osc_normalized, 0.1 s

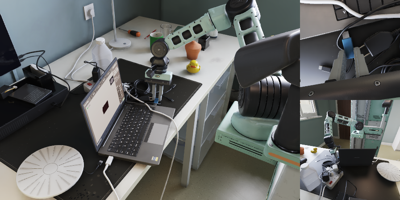R 658 -285 23, -7 24 -97, 96 30 0, 17. Camera 166 552 735, 43 -68 -60, -85 -53 -1

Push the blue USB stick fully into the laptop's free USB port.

[-0.007, 0.020, 0.000, 0.000, 0.000, 0.000, 1.00]
